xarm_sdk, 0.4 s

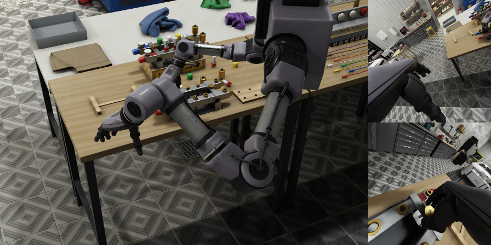R 446 -373 92, -1 -1 -100, 58 81 -2, 31, tips 15 24 124, 23 70 125, 5 70 125, -11 40 66, -27 38 59. L 480 400 458, 0 0 -100, -82 57 0, 96, tips 15 12 123, 26 -105 124, 5 -106 125, -16 -106 122, -40 -102 103. Base. Camera 202 1416 1335, 8 -79 -61, -99 -10 -1
right.set_servo_cartesian([446.1, -372.7, 92.3, -179.0, 0.0, 144.5])
right.set_gripper_position(278)
right.move_thumb(14.9, 23.7, 124.2)
right.move_index(22.6, 70.2, 125.1)
right.move_middle(5.0, 69.9, 125.1)
right.move_ring(-11.3, 39.9, 65.8)
right.move_little(-27.1, 37.8, 59.0)
left.set_servo_cartesian([479.9, 399.7, 457.8, 180.0, -0.2, -125.0])
left.set_gripper_position(850)
left.move_thumb(15.0, 12.0, 123.1)
left.move_index(25.9, -105.4, 124.4)
left.move_middle(5.0, -106.2, 125.3)
left.move_ring(-16.1, -106.3, 121.7)
left.move_little(-39.7, -102.0, 103.2)
base.move(0.0, 0.0, 0.0)

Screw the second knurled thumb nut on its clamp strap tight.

right.set_servo_cartesian([447.1, -372.5, 95.0, -179.8, 0.1, 176.5])
right.set_gripper_position(203)
right.move_thumb(14.9, 27.7, 124.2)
right.move_index(22.4, 63.9, 125.1)
right.move_middle(5.0, 67.6, 126.2)
right.move_ring(-11.4, 39.9, 65.9)
right.move_little(-27.4, 37.8, 59.1)
left.set_servo_cartesian([480.1, 399.9, 458.1, 180.0, -0.2, -125.0])
left.move_thumb(15.0, 11.9, 123.1)
base.move(0.0, -0.1, 0.0)
